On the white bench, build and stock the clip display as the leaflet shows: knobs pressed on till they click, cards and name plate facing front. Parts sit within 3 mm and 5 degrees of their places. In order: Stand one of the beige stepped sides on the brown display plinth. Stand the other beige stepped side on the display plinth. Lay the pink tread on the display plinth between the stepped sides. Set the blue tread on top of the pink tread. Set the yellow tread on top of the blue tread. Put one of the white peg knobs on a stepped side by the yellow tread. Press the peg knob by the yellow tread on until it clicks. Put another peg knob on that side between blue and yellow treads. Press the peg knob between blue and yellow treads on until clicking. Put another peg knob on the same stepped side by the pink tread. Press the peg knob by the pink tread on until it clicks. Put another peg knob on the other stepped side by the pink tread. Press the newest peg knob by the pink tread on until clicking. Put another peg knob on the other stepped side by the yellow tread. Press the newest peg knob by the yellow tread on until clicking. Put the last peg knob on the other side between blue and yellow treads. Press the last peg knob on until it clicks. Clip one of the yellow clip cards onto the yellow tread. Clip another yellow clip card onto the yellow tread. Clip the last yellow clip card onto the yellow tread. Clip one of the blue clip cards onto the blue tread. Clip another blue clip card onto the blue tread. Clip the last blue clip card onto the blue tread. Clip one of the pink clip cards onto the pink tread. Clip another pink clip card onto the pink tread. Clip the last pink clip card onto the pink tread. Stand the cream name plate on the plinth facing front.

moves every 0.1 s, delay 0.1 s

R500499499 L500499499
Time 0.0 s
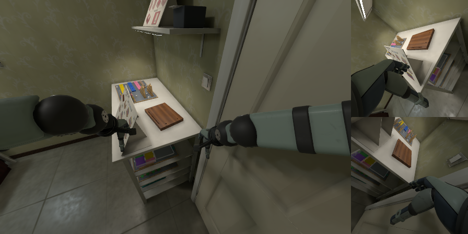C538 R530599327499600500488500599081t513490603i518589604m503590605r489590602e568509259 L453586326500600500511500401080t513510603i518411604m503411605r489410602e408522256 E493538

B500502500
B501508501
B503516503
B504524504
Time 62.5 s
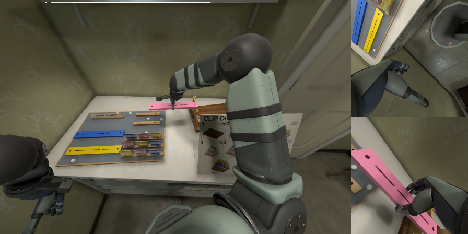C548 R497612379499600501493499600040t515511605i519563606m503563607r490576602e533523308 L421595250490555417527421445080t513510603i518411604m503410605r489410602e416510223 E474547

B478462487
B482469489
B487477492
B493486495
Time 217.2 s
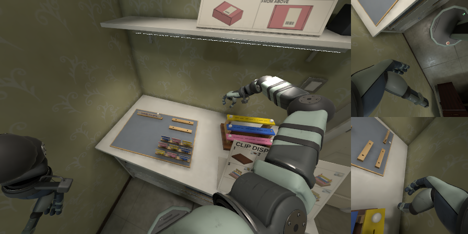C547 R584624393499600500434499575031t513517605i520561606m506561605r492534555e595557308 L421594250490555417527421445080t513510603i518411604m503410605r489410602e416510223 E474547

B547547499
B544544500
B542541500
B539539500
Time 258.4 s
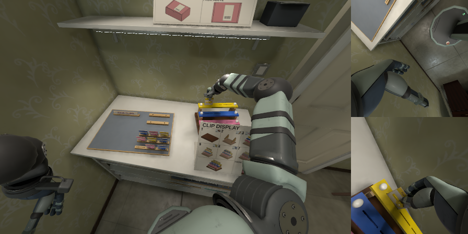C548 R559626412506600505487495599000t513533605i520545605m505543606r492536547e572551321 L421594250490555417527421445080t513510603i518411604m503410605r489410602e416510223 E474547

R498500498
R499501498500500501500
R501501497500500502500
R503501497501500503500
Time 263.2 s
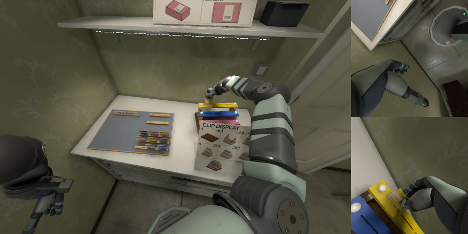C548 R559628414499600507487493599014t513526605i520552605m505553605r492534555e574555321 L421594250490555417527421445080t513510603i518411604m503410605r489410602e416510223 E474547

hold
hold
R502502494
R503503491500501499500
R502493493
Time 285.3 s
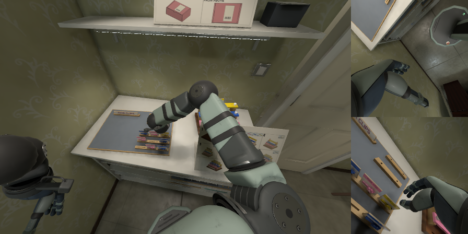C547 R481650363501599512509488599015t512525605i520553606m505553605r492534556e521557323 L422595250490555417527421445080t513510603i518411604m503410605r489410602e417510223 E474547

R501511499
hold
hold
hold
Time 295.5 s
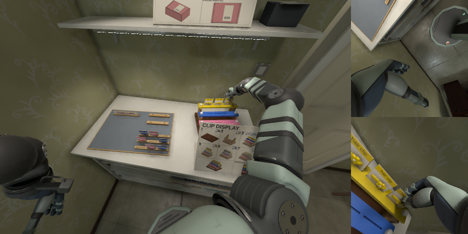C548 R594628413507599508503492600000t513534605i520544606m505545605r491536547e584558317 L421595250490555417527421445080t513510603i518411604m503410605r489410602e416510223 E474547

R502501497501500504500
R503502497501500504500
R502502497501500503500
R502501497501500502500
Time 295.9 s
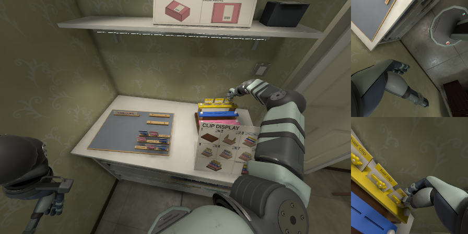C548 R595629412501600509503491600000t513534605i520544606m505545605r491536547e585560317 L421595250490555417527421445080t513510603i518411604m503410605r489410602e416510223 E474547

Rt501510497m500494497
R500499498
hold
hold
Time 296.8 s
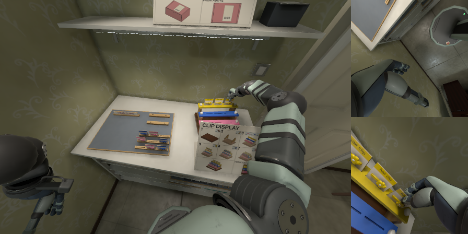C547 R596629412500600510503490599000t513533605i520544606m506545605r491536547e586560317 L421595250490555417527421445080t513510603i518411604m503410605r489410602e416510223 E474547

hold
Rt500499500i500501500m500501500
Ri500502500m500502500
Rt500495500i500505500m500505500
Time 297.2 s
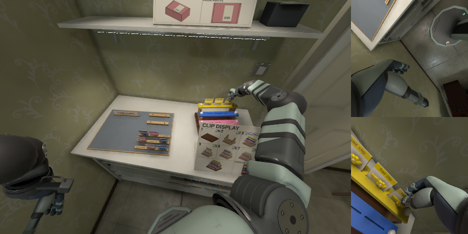C547 R596629412500600509503491599002t512531605i520545606m506546606r491536547e586560316 L421595250490555417527421445080t513510603i518411604m503410605r489410602e416510223 E474547

Rt500494500i500508500m500507500r500499504
hold
Ri500504500m499503500r500499504
Rt500500499r501499504
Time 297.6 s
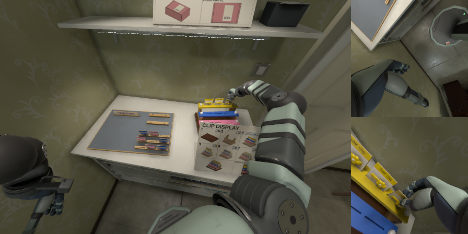C547 R596629412500600509503491599014t512526605i520553606m506553605r491535551e586560316 L421595250490555417527421445080t513510603i518411604m503410605r489410602e416510223 E474547

Ri500500499r501499504
hold
Rr500499502
hold
hold
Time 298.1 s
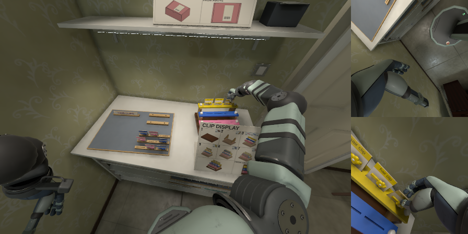C547 R596629412500600509503490599014t512526604i520553605m505553605r492534555e586560316 L421595250490555417527421445080t513510603i518411604m503410605r489410602e416510223 E474547

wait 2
R499499499
R499499500
R499498501
R499498501
R499498501
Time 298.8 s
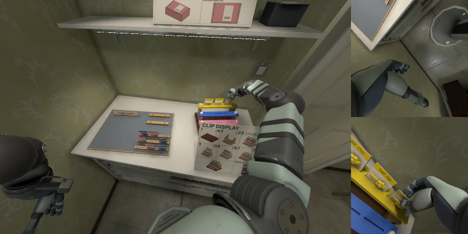C547 R596629413500600509503491599014t512526604i520553605m505553605r492534555e585561317 L421595250490555417527421445080t513510603i518411604m503410605r489410602e416510223 E474547

hold
R499499499
hold
hold
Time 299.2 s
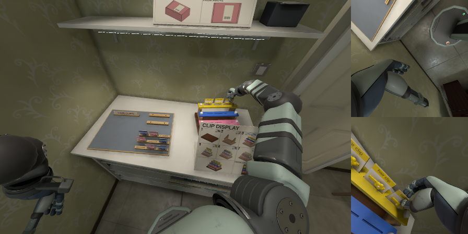C548 R596629414500600509503491599014t512526604i520553605m505553605r492534555e584561318 L421595250490555417527421445080t513510603i518411604m503410605r489410602e416510223 E474547

hold
hold
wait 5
R500498499
hold
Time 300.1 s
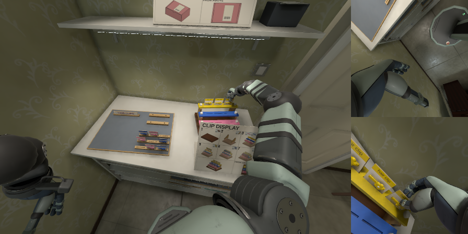C547 R596629414500600509503491599014t512526604i520553605m505553605r492534555e584561318 L421595250490555417527421445080t513510603i518411604m503410605r489410602e416510223 E474547

R499499499
hold
hold
hold
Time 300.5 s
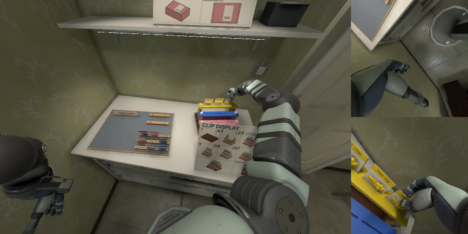C548 R596629414500600510503490599014t512526604i520553605m505553605r492534555e584562318 L421595250490555417527421445080t513510603i518411604m503410605r489410602e416510223 E474547

hold
R501501493500501500500
R502501489500501499500
R502491491500501499500
R499481495
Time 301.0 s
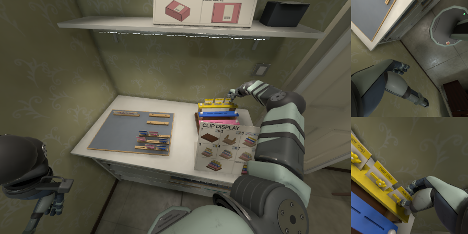C548 R596628412501600509505491599014t512526604i520553605m505553605r492534555e586559316 L421595250490555417527421445080t513510603i518411604m503410605r489410602e416510223 E474547

R487480492e504487493
R475483486e508484489
R464490479e509484488
R456496475500501500500e507486489
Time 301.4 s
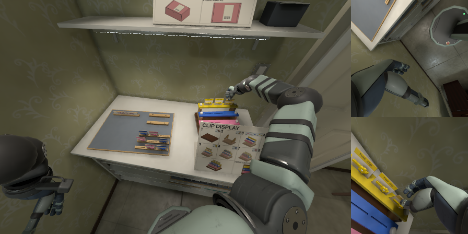C548 R587622407501600509505490599014t512526604i520553605m505553605r492534555e590552311 L421595250490555417527421445080t513510603i518411604m503410605r489410602e416510223 E474547

R452499473
R453499474
R452500474500500500500
R452501474
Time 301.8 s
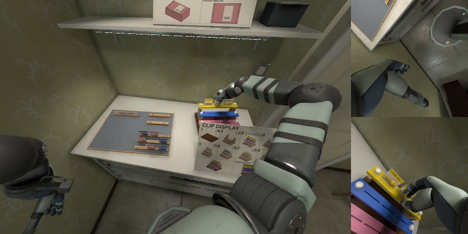C547 R565622396502600510506490599014t512526604i520553605m505553605r492534555e590547309 L421595250490555417527421445080t513510603i518411604m503410605r489410602e416510223 E474547

R452502474501501501500
R452504474
R453506474e478493511
R453507474500500500500
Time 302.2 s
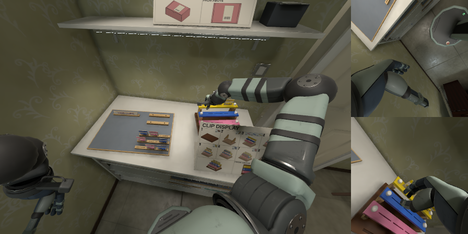C547 R545624385501599510507490599014t512526604i520553605m505553605r492534555e583543312 L421595250490555417527421445080t513510603i518411604m503410605r489410602e416510223 E474547

R452509474
R452510475501500501500
R453512475
R455514475
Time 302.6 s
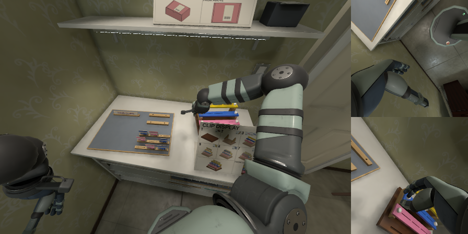C547 R524629374501599511507489599014t512526604i520553605m505553605r492534555e566540318 L421594250490555417527421445080t513510603i518411604m503410605r489410602e416510223 E474547

R455516475500501500500
R455517476
R454518476501501501500e448513508
R455518476
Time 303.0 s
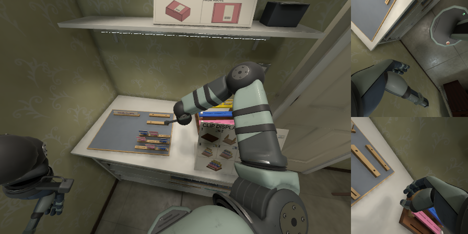C547 R504637364501599512509488599014t512526604i520553605m505553605r492534555e543543323 L422595250490555417527421445080t513510603i518411604m503410605r489410602e417510223 E474547

R456518475
R457518476
R460518478
R465518480500500501500
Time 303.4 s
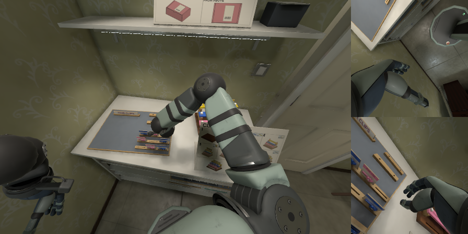C547 R485646354501599512509488599014t512526604i520553605m505553605r492534555e521550321 L422595250490555417527421445080t513510603i518411604m503410605r489410602e417510223 E474547

R479519487
R494517495
R501511500
hold
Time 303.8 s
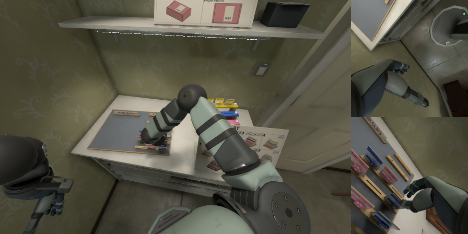C547 R480653351500599512509488599014t512526604i520553605m505553605r492534555e514556320 L422595250490555417527421445080t513510603i518411604m503410605r489410602e417510223 E474547

hold
hold
hold
R501499499
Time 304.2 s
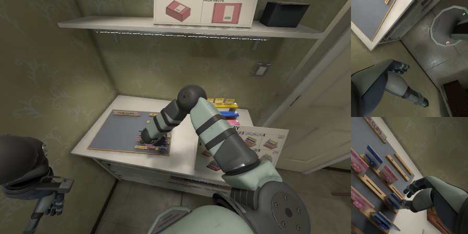C547 R480653351500599512509488599014t512526604i520553605m505553605r492534555e514556320 L422595250490555417527421445080t513510603i518411604m503410605r489410602e417510223 E474547

hold
R503500500
hold
hold
hold
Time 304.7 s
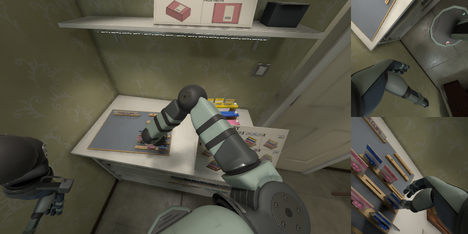C547 R480653351500599512509488599014t512526604i520553605m505553605r492534555e514556320 L422595250490555417527421445080t513510603i518411604m503410605r489410602e417510223 E474547

R503507500501500500500
R504515500
R503517500
R501514500
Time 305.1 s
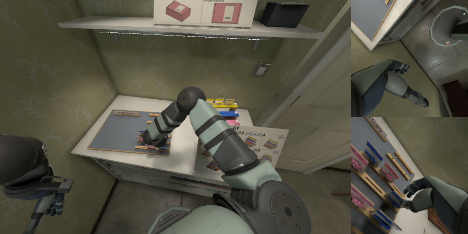C547 R481657352500599513509488599014t512526604i520553605m505553605r492534555e513560321 L422595250490555417527421445080t513510603i518411604m503410605r489410602e417510223 E474547

R500507499
hold
R501499499
hold
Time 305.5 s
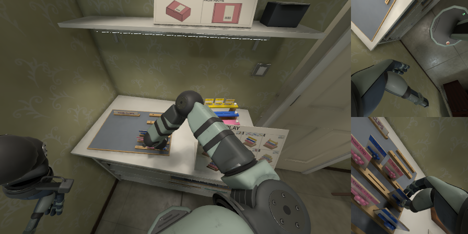C547 R481660351500599512509488599014t512526604i520553605m505553605r492534555e512562320 L422595250490555417527421445080t513510603i518411604m503410605r489410602e417510223 E474547

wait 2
Rt500502500i500497500m500496500
Rt500504500i500496500m500495500
Ri500496500m500495500
Rt500504500i500496500m500494499
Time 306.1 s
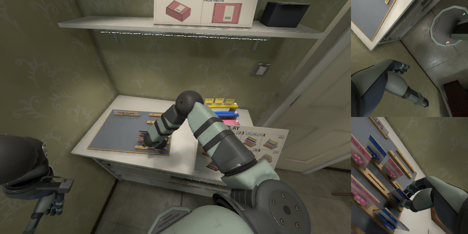C547 R481660351500599512509488599008t512529604i520550605m505549606r492534555e512562320 L422595250490555417527421445080t513510603i518411604m503410605r489410602e417510223 E474547

Rt500504500i500496500m500495500
Rt500504500i500495500m500495500
Rt500504500i500495500
Rt500501500i499499500m500499499
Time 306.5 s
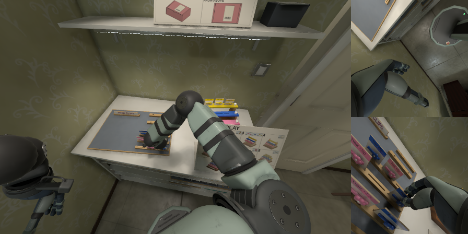C547 R481660352500599513509487599000t512532605i521545605m505544606r492534555e512562320 L422595250490555417527421445080t513510603i518411604m503410605r489410602e417510223 E474547

Rt501506498i499499499m500497498r500500499
Rt501509496i499498498m500496497r500500497
hold
Rt501508497i499496499m499495498
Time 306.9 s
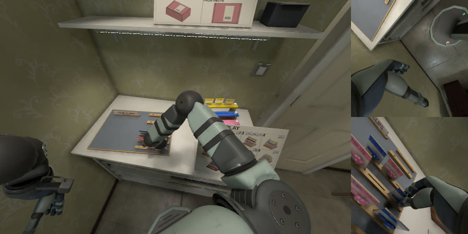C547 R481660352500599512509488599000t513533604i520545605m506544605r492534553e512562320 L422595250490555417527421445080t513510603i518411604m503410605r489410602e417510223 E474547

Rr500500498
Rr500500498
Rr500500498
hold
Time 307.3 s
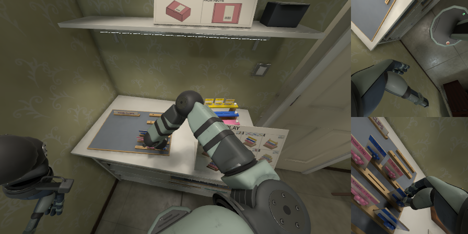C547 R481660352500599513509488599000t513533604i520544605m505544605r492534551e512562320 L422595250490555417527421445080t513510603i518411604m503410605r489410602e417510223 E474547

R501494499i499497499r500500498
R501483499
R505471501e512480501
R511461503r500501498e522471502
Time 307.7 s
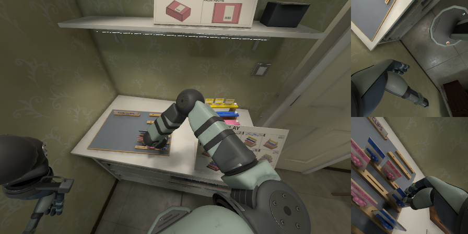C547 R481655351500599513509487599000t513533604i519544605m505543605r492534549e515557320 L422595250490555417527421445080t513510603i518411604m503410605r489410602e417510223 E474547

R523461508
R537470514499499500500
R546477517
R548479519499499500500t500508498r500501500
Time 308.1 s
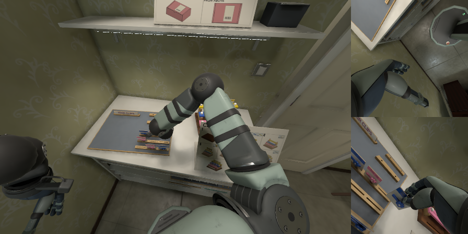C547 R493640356500599512508488599000t513533604i519544605m505543605r492535547e533544322 L422595250490555417527421445080t513510603i518411604m503410605r489410602e417510223 E474547

R548480519
R548480518500499500500e562491495
R548480518500499500500e564496491
R549481519499499500500
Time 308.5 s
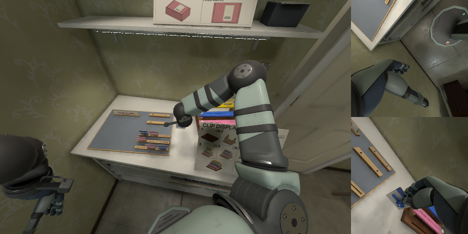C547 R514631365499599511507489599000t512533604i519545605m505543605r492536547e560539319 L422594250490555417527421445080t513510603i518411604m503410605r489410602e417510223 E474547

R549482519499498500500
R550485519
R550487519
R549489519499499499500
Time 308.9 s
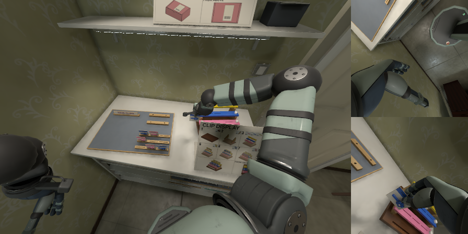C547 R535624374498599511505490599000t512533604i519545605m505543605r492536547e584542311 L421594250490555417527421445080t513510603i518411604m503410605r489410602e416510223 E474547

R550490519499498499500e538520481
R550492519
R551495519500499500500
R550496519500498500500
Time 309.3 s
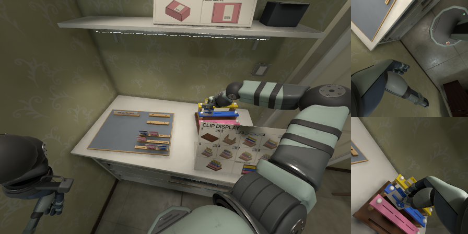C547 R557621383498600510502490600000t512533604i519545605m505543605r492536547e599551302 L421594250490555417527421445080t513510603i518411604m503410605r489410602e416510223 E474547

R549497519
R549498520499499499500
R549499519499499500500
R549499519500498500500
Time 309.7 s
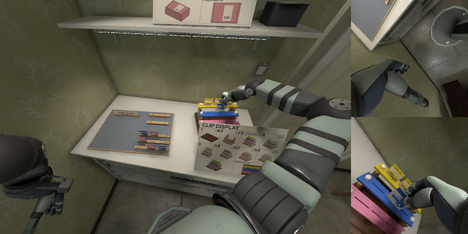C547 R579620393498600509500491600000t512533604i519545605m505543605r492536547e602555300 L421594250490555417527421445080t513510603i518411604m503410605r489410602e416510223 E474547

R542506516
R529520511
R517528506500500500500
R506525501
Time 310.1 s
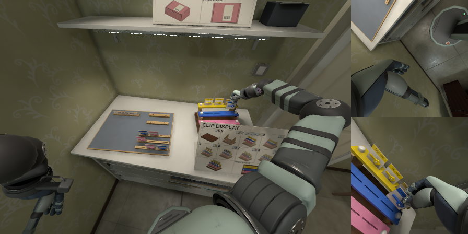C547 R596627399497600508498492600000t512533604i519545605m505543605r492536547e599559305 L421594250490555417527421445080t513510603i518411604m503410605r489410602e416510223 E474547

R500515499
R499506498t499508497r500501499
R499500497
hold
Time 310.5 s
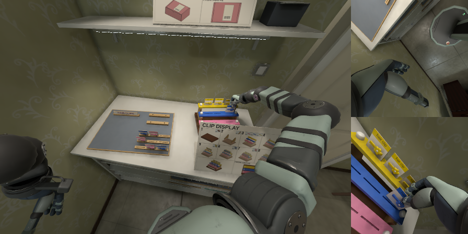C548 R596633400497600508498492600000t512533604i519545605m505543605r492536547e599560305 L421594250490555417527421445080t513510603i518411604m503410605r489410602e416510223 E474547

hold
hold
hold
hold
